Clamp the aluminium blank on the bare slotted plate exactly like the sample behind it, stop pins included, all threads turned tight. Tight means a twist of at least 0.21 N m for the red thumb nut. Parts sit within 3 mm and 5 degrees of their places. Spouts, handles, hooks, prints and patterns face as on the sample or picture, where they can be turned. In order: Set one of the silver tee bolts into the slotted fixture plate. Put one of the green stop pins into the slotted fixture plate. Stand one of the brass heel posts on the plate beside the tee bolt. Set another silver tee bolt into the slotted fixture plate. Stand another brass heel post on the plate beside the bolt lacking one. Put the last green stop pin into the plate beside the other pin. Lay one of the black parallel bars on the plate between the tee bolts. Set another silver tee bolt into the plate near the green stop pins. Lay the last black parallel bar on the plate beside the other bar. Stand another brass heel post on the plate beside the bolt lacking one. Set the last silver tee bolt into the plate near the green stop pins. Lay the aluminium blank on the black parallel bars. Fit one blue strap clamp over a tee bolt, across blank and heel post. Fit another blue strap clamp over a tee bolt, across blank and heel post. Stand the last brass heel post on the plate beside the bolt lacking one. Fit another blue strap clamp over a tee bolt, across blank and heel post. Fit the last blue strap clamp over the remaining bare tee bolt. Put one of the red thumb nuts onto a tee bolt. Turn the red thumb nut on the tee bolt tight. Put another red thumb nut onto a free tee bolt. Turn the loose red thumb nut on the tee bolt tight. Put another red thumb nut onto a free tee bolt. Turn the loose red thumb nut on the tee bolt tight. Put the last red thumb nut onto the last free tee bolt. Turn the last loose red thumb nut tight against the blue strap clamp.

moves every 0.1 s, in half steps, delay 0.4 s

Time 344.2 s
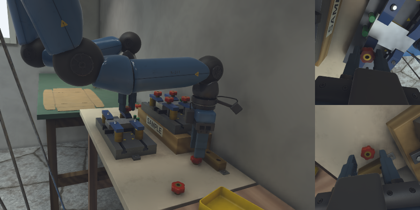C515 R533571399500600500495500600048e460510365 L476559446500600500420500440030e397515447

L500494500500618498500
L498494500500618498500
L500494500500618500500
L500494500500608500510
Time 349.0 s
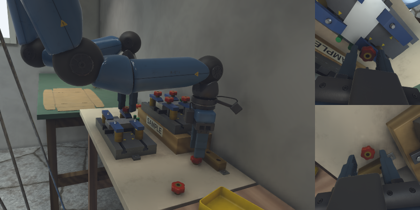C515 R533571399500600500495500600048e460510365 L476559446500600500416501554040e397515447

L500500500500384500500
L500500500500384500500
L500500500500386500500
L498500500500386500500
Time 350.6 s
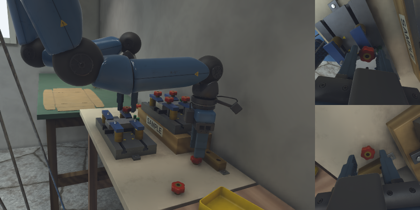C515 R533571399500600500495500600048e460510365 L476559446500600500600500491040e397515447

L498500500502392500494
L498500500500432500500
L500500500500474500500
L500500500500480500500
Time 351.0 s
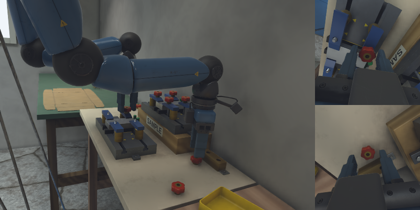C515 R533571399500600500495500600048e460510365 L476559446500600500578500563040e397515447

L500498500500472500494
L500494500500482500500
L500492500500504500494
L500492500500550500500
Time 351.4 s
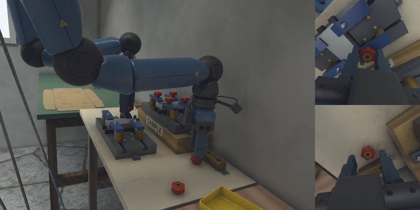C515 R533571399500600500495500600048e460510365 L475559446500600500533500594034e397515447

L500492500500594498500
L500492498500614498500
L500492498500618500500
L500492498500618500500
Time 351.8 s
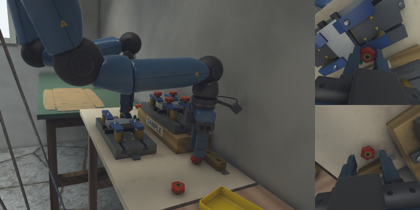C515 R533571399500600500495500600048e460510365 L475559446500600500530500595030e397515447

L500492498500618500500
L500492498500618500500
L500492498500618500500
L500492500498616500500
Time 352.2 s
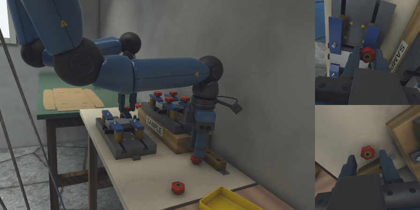C515 R533571399500600500495500600048e460510365 L475559446500600500592500540030e397515447

L500492500498616500500
L500492498500618500500
L500492498500618500500
L500492498500618500500
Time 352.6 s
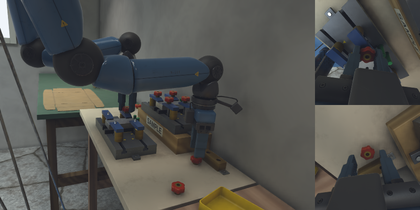C515 R533571399500600500495500600048e460510365 L475559446500600500593500463030e396515447

L500492498500618500500
L500494498500618500500
L500494500500616500500
L500494500500616500500
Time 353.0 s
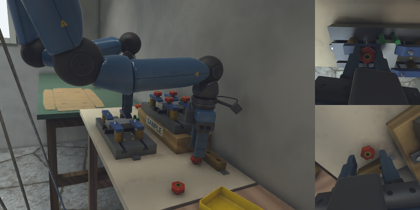C515 R533571399500600500495500600048e460510365 L475559446500600500518500402030e397515447

L500494500500618500500
L500494498500618500500
L500494498500618500500
L500494498500618500500
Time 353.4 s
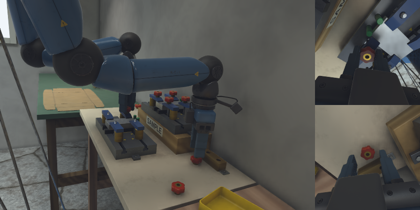C515 R533571399500600500495500600048e460510365 L475559446500600500435500424030e397515447

L500494500500616500500
L500494500500618500500
L500494500500610500500
L500494500500568500500
